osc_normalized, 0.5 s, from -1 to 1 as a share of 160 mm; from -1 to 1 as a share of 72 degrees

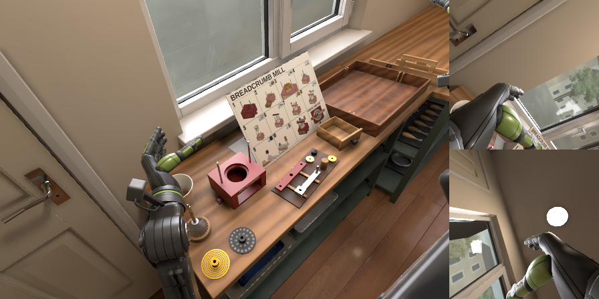R 370 -427 549, 91 -14 40, -27 53 80, 96, tips 15 -12 123, 21 106 124, 4 106 125, -13 107 122, -28 104 102. L 528 145 352, 50 -86 14, -87 -49 10, 96, tips 15 12 123, 21 -106 124, 4 -106 125, -13 -107 122, -28 -104 102. Base. Camera 109 237 682, 66 -31 -69, -54 -83 -13

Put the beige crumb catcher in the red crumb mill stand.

[0.410, 0.062, -0.407, 0.665, 0.440, 0.405, -1.00, 0.000, 0.000, 0.000, 0.000, 0.000, 0.000, 0.000, 0.000, 0.000, 0.000, 0.000, 0.000, 0.000, 0.000, 0.000, 0.000, 0.000, 0.000, 0.000, 0.000, 0.000, -1.00, 0.000, 0.000, 0.000, 0.000, 0.000, 0.000, 0.000, 0.000, 0.000, 0.000, 0.000, 0.000, 0.000, 0.000, 0.000, 0.000, 0.000, 0.000]
